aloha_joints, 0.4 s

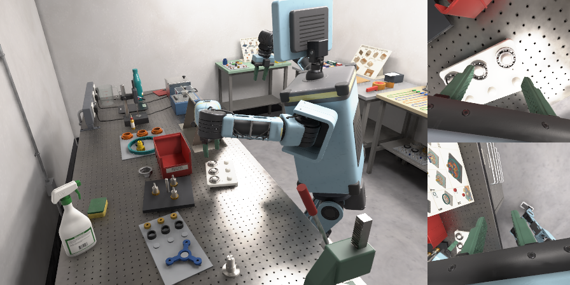R joints 131 54 -78 118 -69 108 112, 367 -251 365, 19 -1 -98, -69 -72 -12, 41. L joints 115 34 -108 103 -83 77 -122, 462 154 114, 1 0 -100, -13 -99 0, 79. Torso joints 493. Base. Camera -168 1300 833, 42 -78 -46, -89 -45 -5
[2.011, 0.599, -1.884, 1.790, -1.450, 1.344, -2.125, 0.72, 2.287, 0.946, -1.359, 2.052, -1.199, 1.892, 1.956, 0.38, 0.493, 0.000, 0.000, 0.000]

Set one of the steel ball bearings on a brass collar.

[2.011, 0.600, -1.884, 1.790, -1.450, 1.343, -2.126, 0.72, 2.286, 0.945, -1.359, 2.051, -1.199, 1.893, 1.956, 0.38, 0.493, 0.000, 0.001, -0.015]
